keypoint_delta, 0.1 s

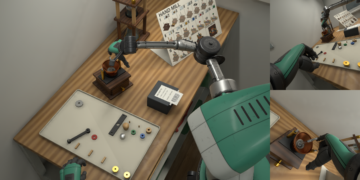R -86 1004 999, 14 96 22, -74 -5 67, 72, tips 15 -12 123, 15 105 124, 7 43 74, -10 40 66, -21 39 59. L -201 1035 453, 13 83 54, 20 51 -84, 16, tips 15 -32 124, 21 -62 125, 4 -62 125, -13 -63 122, -28 -65 109. Base. Camera 2004, -1 78 63, 100 1 0

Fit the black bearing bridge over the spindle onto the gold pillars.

R500485499484500513515502485t500515501i500485500m500500500l500500500 L500500500500502496499498504t500500500i500500500m500499500r500499500l500501500 B500500500
